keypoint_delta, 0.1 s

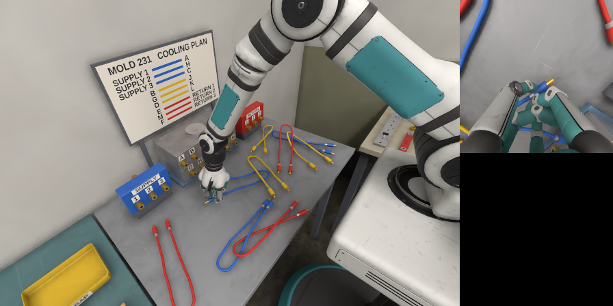R -112 622 506, -12 99 -5, -47 -1 88, 13, tips 0 -12 147, -13 4 120, 9 15 150, -8 13 147, 20 7 92. Base. Camera 678, -6 63 77, 100 9 0

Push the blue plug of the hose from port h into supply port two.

R473490486488500516509500495t500520486i498501497m490484490r508486491l500500502 B500500500
